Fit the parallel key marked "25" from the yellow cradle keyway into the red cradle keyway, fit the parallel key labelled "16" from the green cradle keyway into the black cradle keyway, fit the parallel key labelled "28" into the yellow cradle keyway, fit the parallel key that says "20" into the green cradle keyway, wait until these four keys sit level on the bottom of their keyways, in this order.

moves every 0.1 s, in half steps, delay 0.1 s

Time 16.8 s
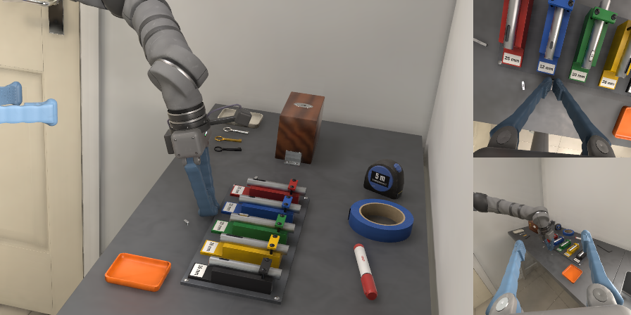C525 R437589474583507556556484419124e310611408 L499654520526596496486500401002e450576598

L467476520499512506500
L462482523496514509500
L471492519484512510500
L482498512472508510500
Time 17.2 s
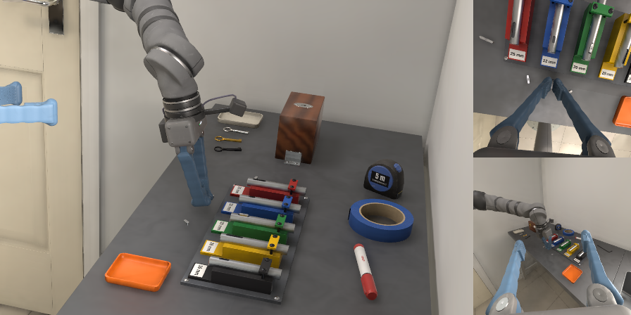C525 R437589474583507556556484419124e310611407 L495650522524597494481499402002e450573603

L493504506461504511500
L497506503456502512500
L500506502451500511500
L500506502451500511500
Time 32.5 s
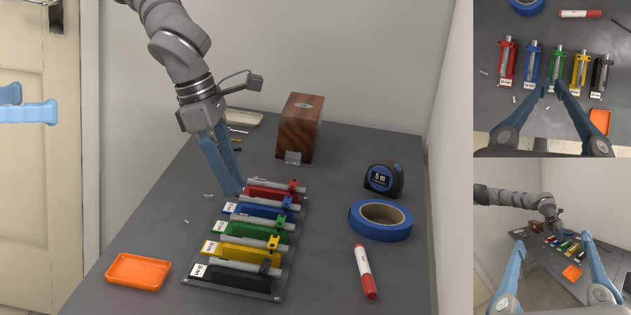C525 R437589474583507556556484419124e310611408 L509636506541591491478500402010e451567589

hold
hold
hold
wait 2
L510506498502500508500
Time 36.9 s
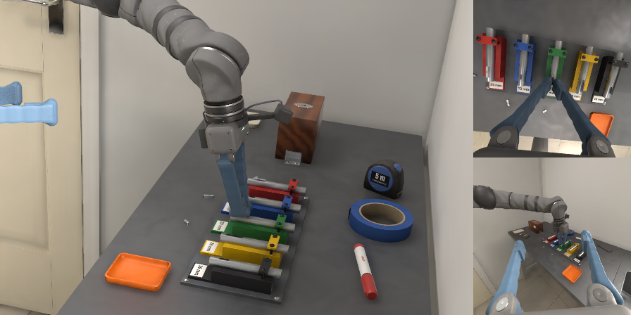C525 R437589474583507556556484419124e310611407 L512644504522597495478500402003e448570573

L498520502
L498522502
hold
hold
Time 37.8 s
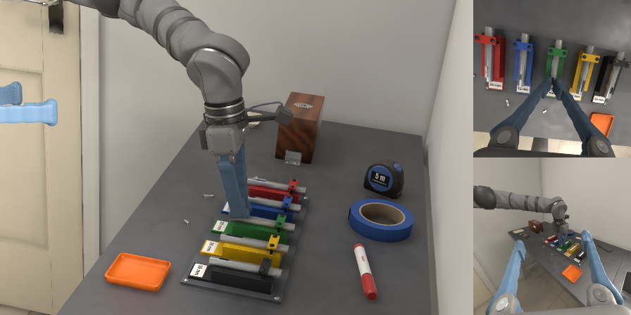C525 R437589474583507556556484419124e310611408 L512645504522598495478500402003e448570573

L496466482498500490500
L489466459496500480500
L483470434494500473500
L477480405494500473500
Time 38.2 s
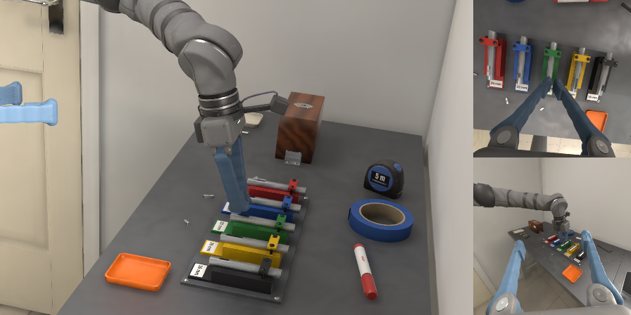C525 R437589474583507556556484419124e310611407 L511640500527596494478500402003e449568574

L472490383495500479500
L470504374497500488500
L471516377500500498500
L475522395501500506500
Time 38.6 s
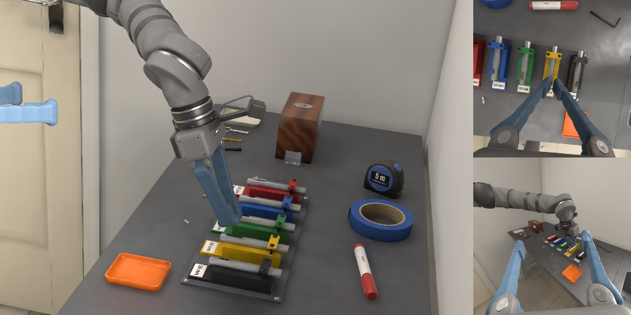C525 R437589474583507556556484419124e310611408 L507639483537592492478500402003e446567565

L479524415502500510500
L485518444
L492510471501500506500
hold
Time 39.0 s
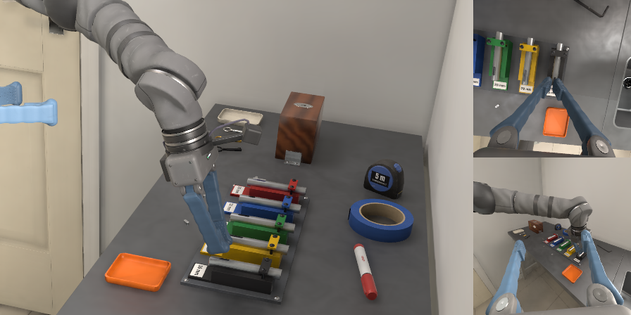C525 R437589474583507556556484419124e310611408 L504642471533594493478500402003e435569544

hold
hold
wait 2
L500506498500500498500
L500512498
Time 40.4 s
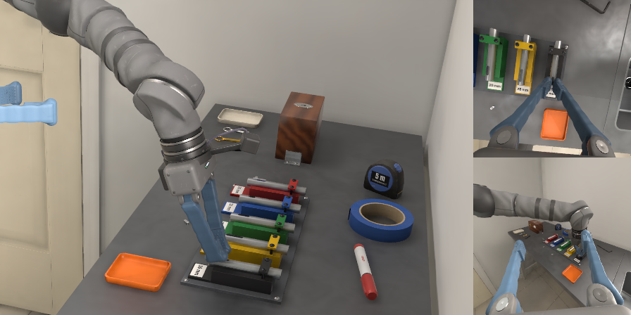C525 R437589474583507556556484419124e310611408 L504645470533594493478500402003e432571540

L498514502
L502508500
L508506498499500496500
L516506497498500490500
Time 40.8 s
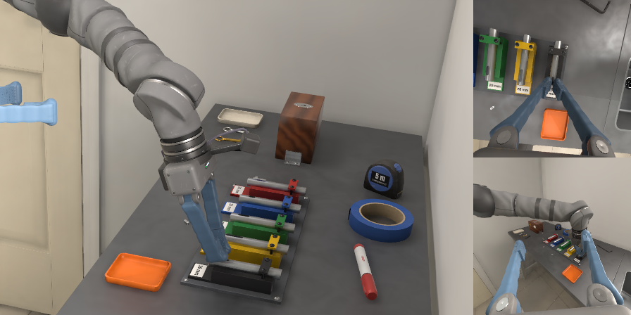C525 R437589474583507556556484419124e310611408 L504645470533594493478500402003e432571540

L523506495497500488500
L529504493497500486500
L527504494495500479500
L521502495493500469500
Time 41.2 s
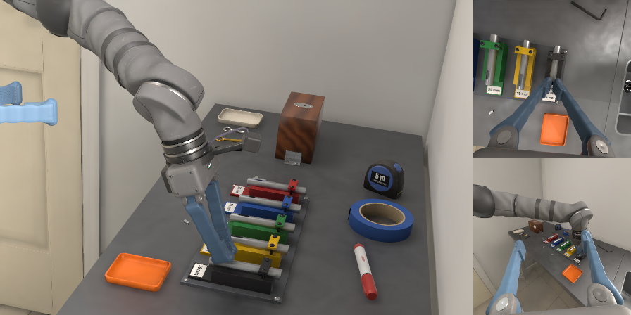C525 R437589474583507556556484419124e310611408 L507644469538592491478500402003e432571540

L512504497493500469500
L500504500
L494506501
L490506502
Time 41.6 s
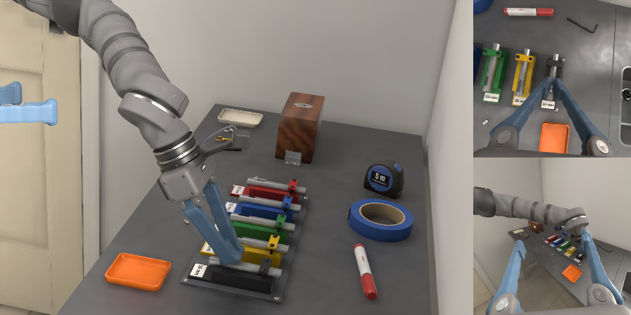C525 R437589474583507556556484419124e310611407 L509644469551585489478500402003e437573548

L488508503
L488508503
L490508502
hold
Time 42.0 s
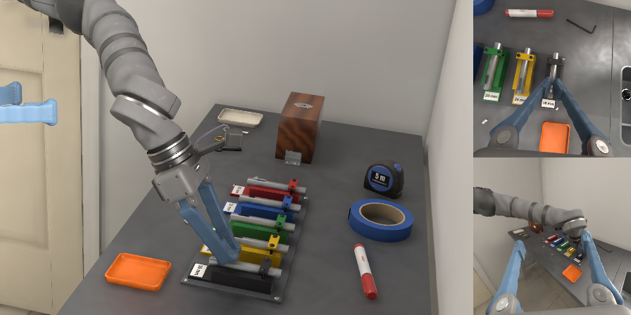C525 R437589474583507556556484419124e310611407 L508644469553584488478500402003e439572550

hold
hold
L500500500500500500500
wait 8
L500500500500500500503
hold
hold
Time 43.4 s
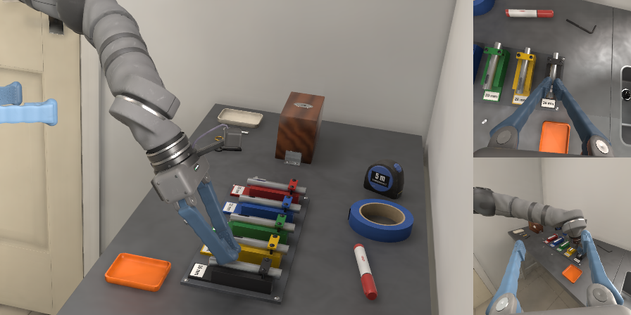C525 R437589474583507556556484419124e310611408 L508644469553584488478500402003e439572551

hold
hold
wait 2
L500490500
L500480502500500502500
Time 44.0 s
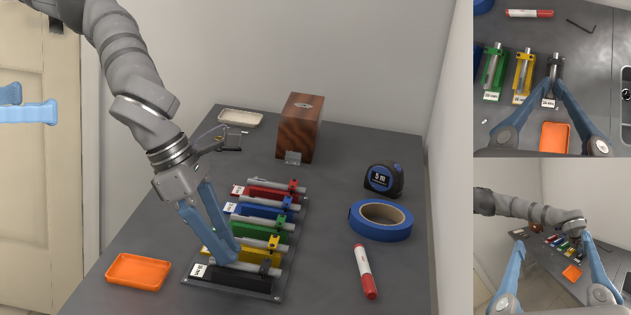C525 R437589474583507556556484419124e310611408 L508644469553584488478500402008e439572551

L504480509
L508486517
L508498517
L505508511
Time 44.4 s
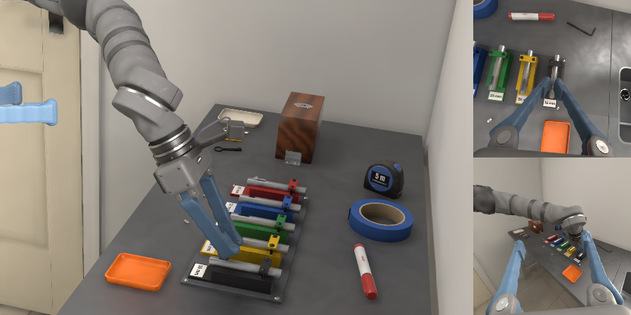C525 R437589474583507556556484419124e310611408 L509641470552584488478500403008e440571552

L501514506
L500518502
hold
hold
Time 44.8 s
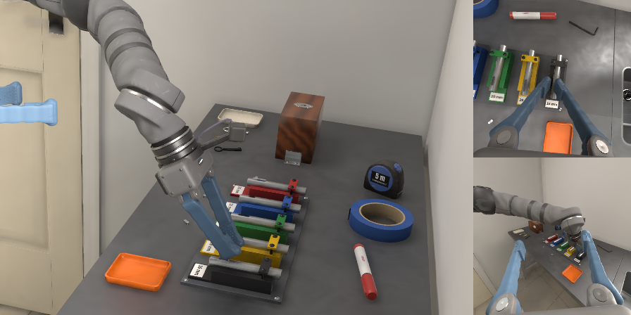C525 R437589474583507556556484419124e310611408 L509643471552584488478500403008e440571553

hold
L501496504500496500492
L502484508500492502500
L502478516501482506500
L502474526500470508500
L502478538501460512500
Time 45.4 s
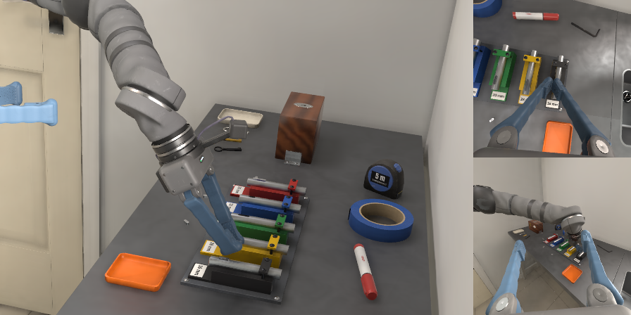C525 R437589474583507556556484419124e310611408 L509641472552585490481500402000e440570553

L506482554501454512500
L507486570500450510500
L507490587500448508500
L508496603499446506500
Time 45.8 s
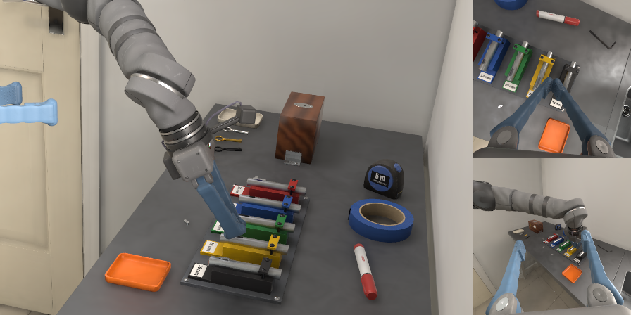C525 R437589474583507556556484419124e310611408 L510638479548588501504499400000e440567551

L508498611499446504500
L510500617499446504500
L510500619501446504500e525478556
L510500619501446504500
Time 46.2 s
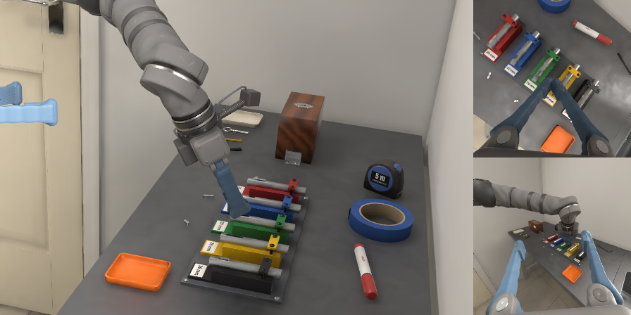C525 R437589474583507556556484419124e310611407 L512638496543589513532499405000e444565559

L508500619501446504500
L508500619498446502500
L508502619498446502500
L508502617498444502500
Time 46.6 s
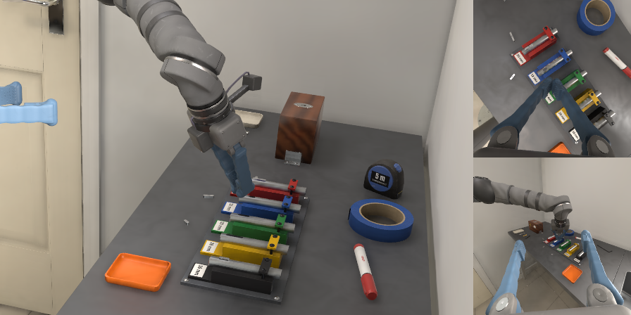C525 R437589474583507556556484419124e310611407 L513638514536590524557499418000e448562568

L508502617501444504510
L507504615501446504507
L507506613500448502500
L505508597500456502500
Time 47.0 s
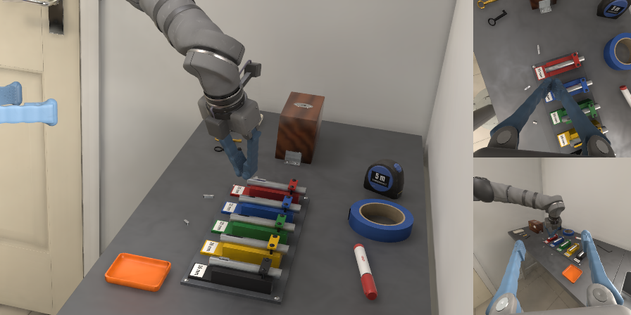C525 R437589474583507556556484419124e310611407 L515638532527590533579499439000e450562577

L503508579500464502500
L503506551500476502500
hold
hold
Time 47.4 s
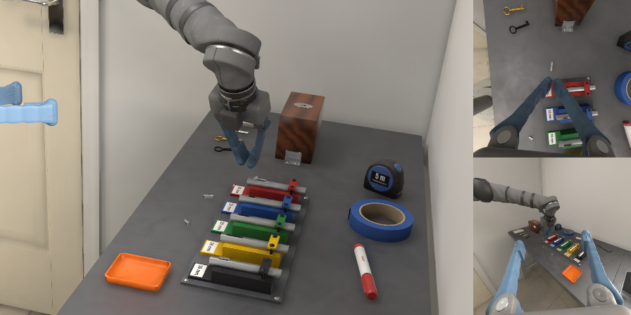C525 R437589474583507556556484419124e310611407 L516639545518591538590500457004e451562583

hold
hold
hold
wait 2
L505514515492500502500
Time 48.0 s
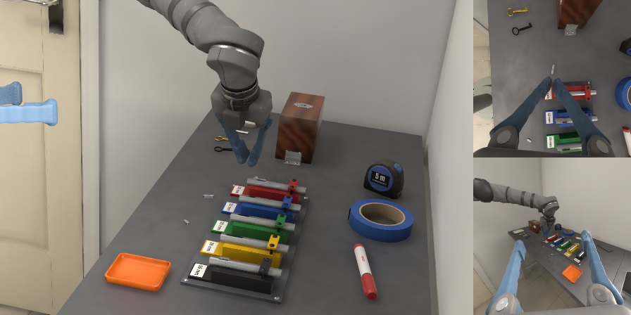C525 R437589474583507556556484419124e310611408 L516639547517591538591500459004e451562583

L513530530485500505500
L521548551475500510500
L525558558472500512500
L524556554474500512500
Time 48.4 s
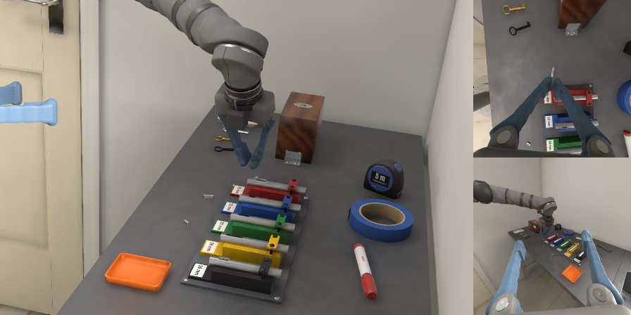C525 R437589474583507556556484419124e310611408 L517643550515593533591500459004e451564588

L518552543479500509500
L512540526
L505532513
L503524505
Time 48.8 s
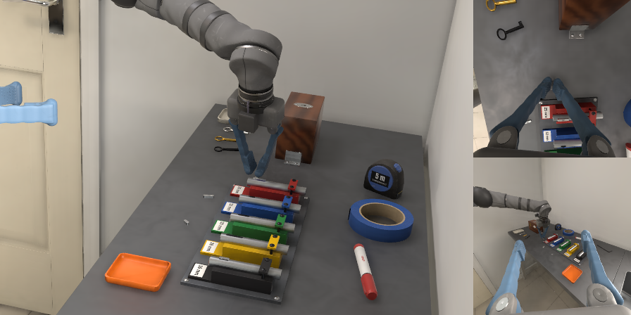C525 R437589474583507556556484419124e310611407 L521651557509597522591500459004e451570594

L500520502
L500518500
L500516500
L498516500
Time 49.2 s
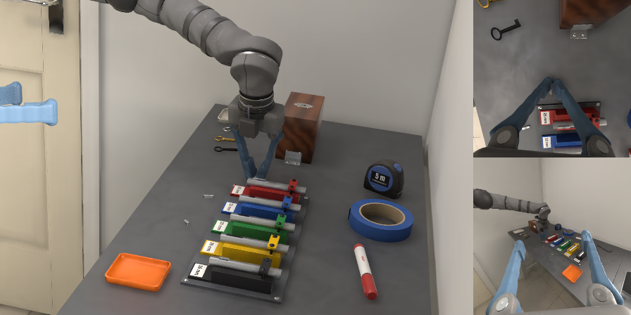C525 R437589474583507556556484419124e310611408 L521654558509597521591500459003e450572594

hold
hold
L498516500500500500497
hold
hold
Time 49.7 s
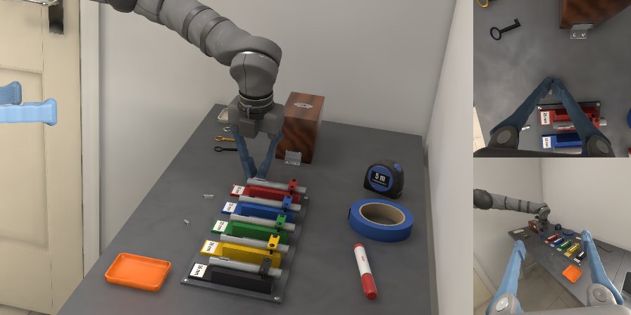C525 R437589474583507556556484419124e310611408 L521654558510597520591499459003e450572595

hold
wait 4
L500508500
L500502500
L500494500
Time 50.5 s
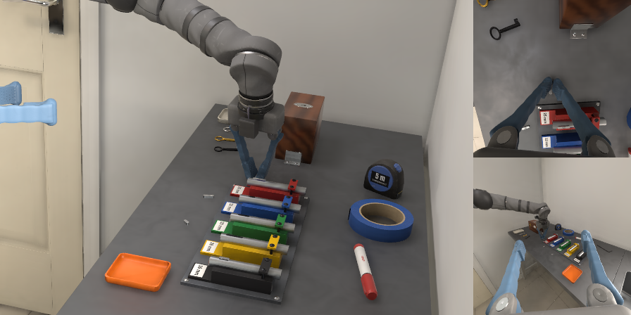C525 R437589474583507556556484419124e310611408 L521654558510597520591499459002e450572595

L500488500
L499474496502504500500
L500462492505510497500
L498450484509520494500
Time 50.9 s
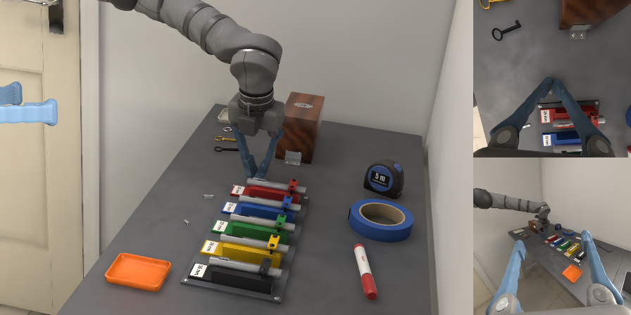C525 R437589474583507556556484419124e310611408 L521652558510597521591500458002e451571595

L496444474513530493500
L496440464514538491500
L494442452516544490500
L490452439514546491500
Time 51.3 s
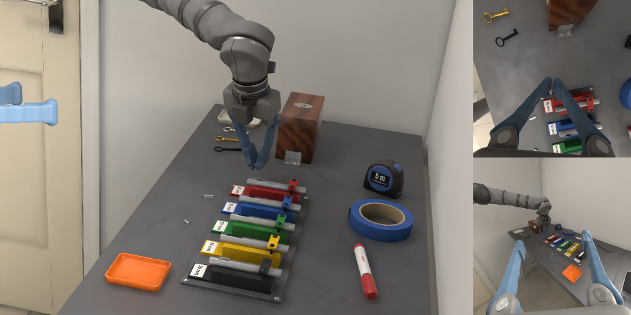C525 R437589474583507556556484419124e310611408 L521644554518595524583499444002e451566596

L487464425511548493500
L485478413507550494500
L485490405503550495500
L484496399501550496500
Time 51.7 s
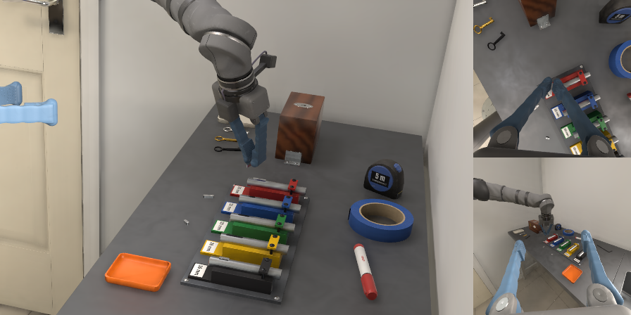C525 R437589474583507556556484419124e310611408 L519638542528593524566499425002e452561593

L483498397501550496500
L481500396502552498500
L481500396501552496500
L481500394501552496500
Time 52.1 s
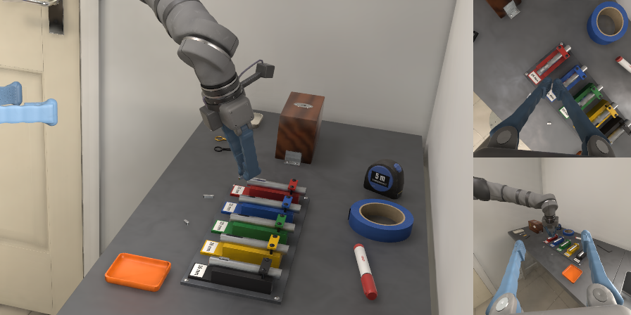C525 R437589474583507556556484419124e310611408 L516638527535592516543499410002e451561587

L481500396501550496500
L481500394500550498500
L481502396500550500500
L481506396499550506500
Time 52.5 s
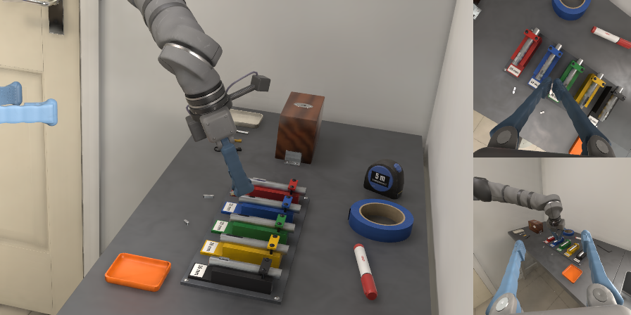C525 R437589474583507556556484419124e310611408 L513638510540591507517500401002e450561580

L480512400501548512500
L484518407502544520500
L483522416501540524500
L487520431501532524500
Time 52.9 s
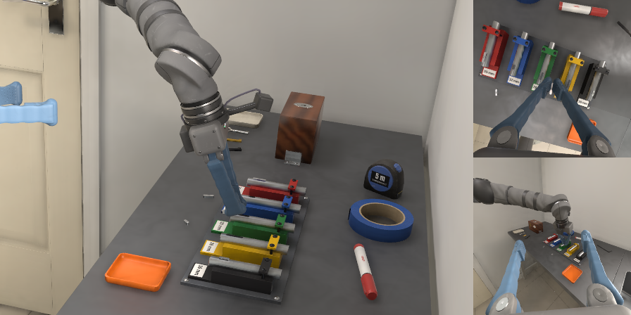C525 R437589474583507556556484419124e310611408 L510640495534594498492501400002e448563570

L489516449500524520500
L493512469501516514500
hold
hold
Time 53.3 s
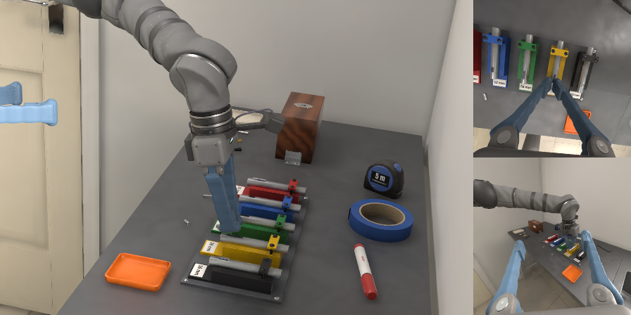C525 R437589474583507556556484419124e310611408 L508642487523597495479500402002e443566556

hold
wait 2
L498506500
L498512500
L498516500
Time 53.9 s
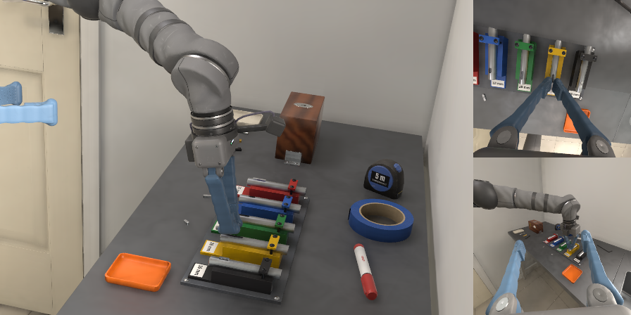C525 R437589474583507556556484419124e310611408 L508643487522597495478500402002e442567554

L498516500
L498516500
L498516502
L498520502
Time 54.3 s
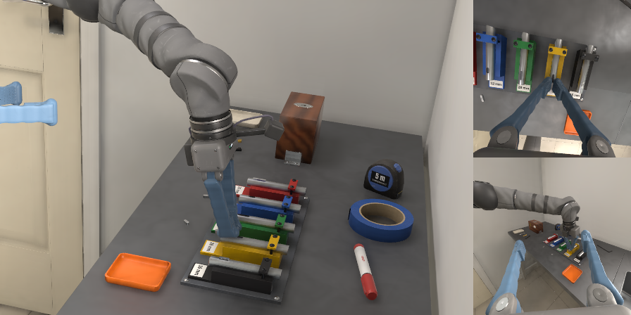C525 R437589474583507556556484419124e310611408 L508644487522597495478500402003e441568554

L498522502
L498520502
hold
L498514502
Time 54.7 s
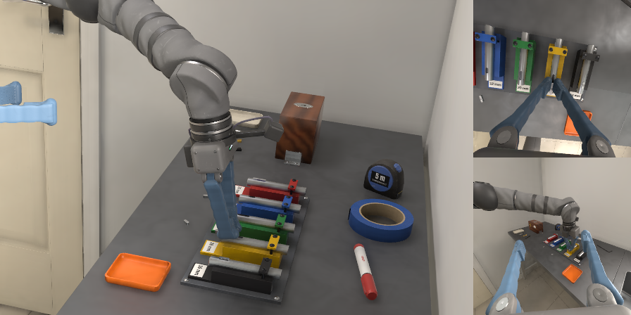C525 R437589474583507556556484419124e310611408 L508645487522597495478500402003e441568554

L502510502500500500500
L508508498500500498500
L518506496499500494500
L525506494498500492500
L532506495498500492500
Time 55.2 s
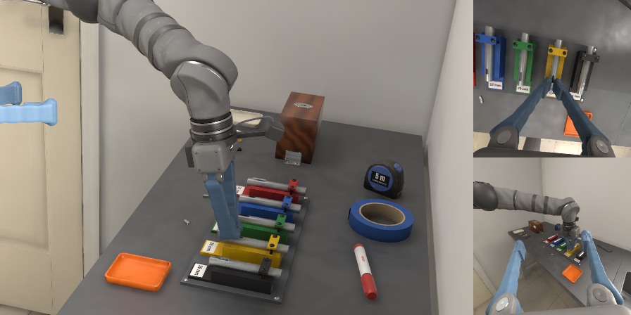C525 R437589474583507556556484419124e310611408 L509645487523597495478500402003e441568554

L530506495497500484500
L522504497495500479500
L512504497496500480500
L502506500497500486500
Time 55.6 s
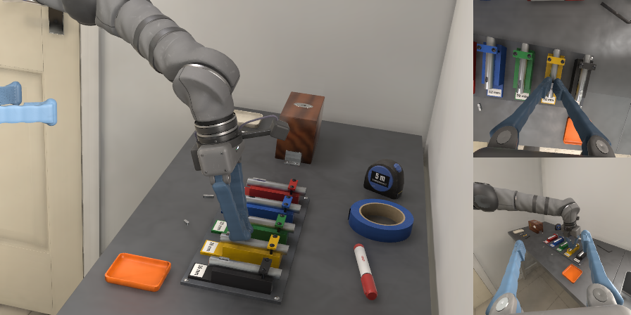C525 R437589474583507556556484419124e310611408 L513645486530595493478500402003e441569553

L496506501
L492506502
L490506502
L488508503
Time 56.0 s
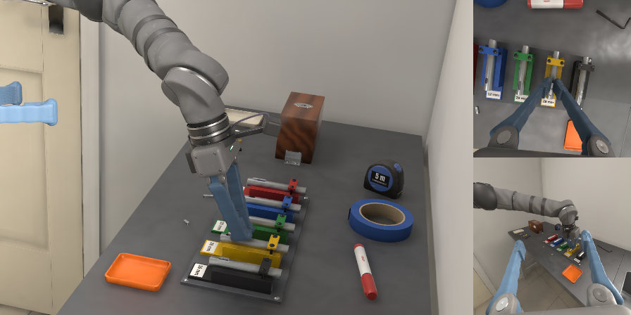C525 R437589474583507556556484419124e310611408 L513644486535593492478500402003e443568559

hold
hold
hold
hold
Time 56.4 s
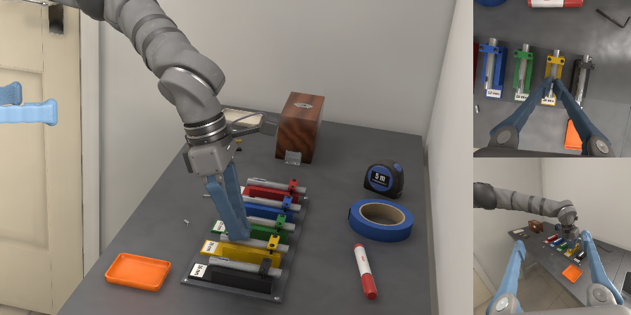C525 R437589474583507556556484419124e310611408 L512644486536593492478500402003e444568560

L500500500500500500500
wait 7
L500500500500500500505
L500500500500500500503
hold
hold
hold
hold
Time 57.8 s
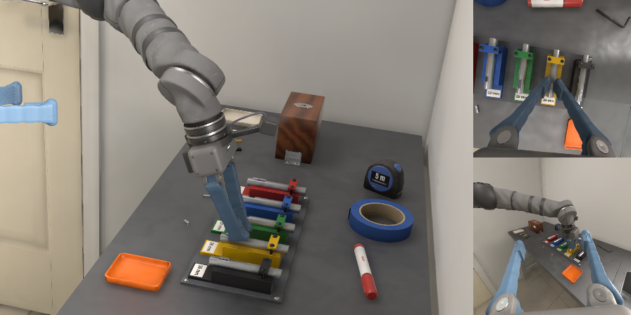C525 R437589474583507556556484419124e310611408 L512644486536593492478500402008e444568560

hold
L500490500500500502500
L500480502
L504478509
L508486519
L508498519
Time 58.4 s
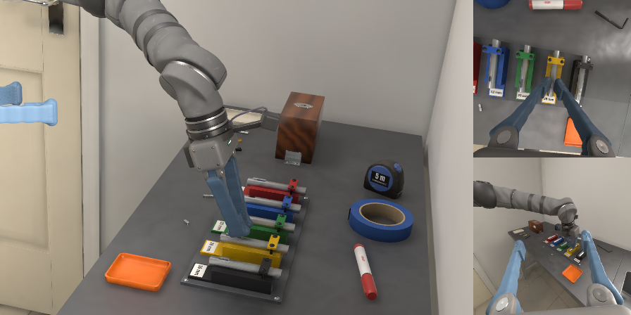C525 R437589474583507556556484419124e310611408 L512642486535593492478500402008e444567560

L505508513
L501514504
L500516500
L500512500
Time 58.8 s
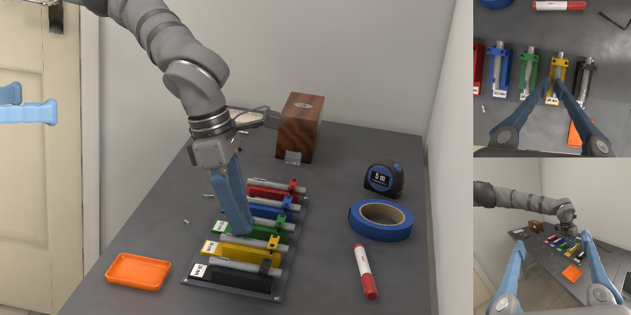C525 R437589474583507556556484419124e310611408 L513643488535593492478500402008e445567562

L500510500
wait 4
L500506502502500500492
L498496502
L496482509502498500500
